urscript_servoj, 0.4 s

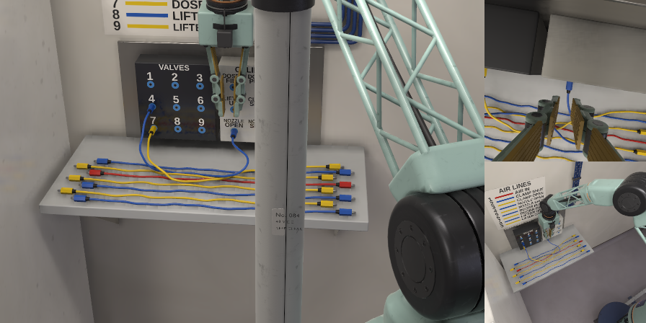R joints -24 50 79 -2 47 25, 890 379 151, 7 1 -100, 1 -100 -1, 22. Torso joints 244. Camera -681 174 856, 87 10 -48, 11 -99 -1
servoj([-0.4226, 0.8767, 1.3850, -0.0264, 0.8175, 0.4299])
rq_move(223)
set_torso([0.244])

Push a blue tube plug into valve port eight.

servoj([-0.4912, 0.8374, 1.4146, -0.0205, 0.8342, 0.2432])
